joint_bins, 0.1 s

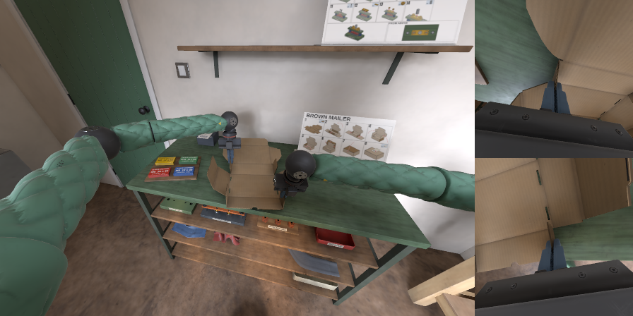R joints 77 54 -84 134 -115 88 -99, 600 -165 63, 27 3 -96, -1 -100 -3, 2. L joints 87 29 -92 85 -79 93 -124, 822 69 64, -27 -3 -96, 0 -100 4, 2. Torso joints 648. Base. Head 3 35. Camera 152 3 563, 81 4 -58, 5 -100 0

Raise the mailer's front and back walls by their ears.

129 126 130 120 145 131 122 0 130 132 127 139 116 120 135 0 128 128 128 128 128 128
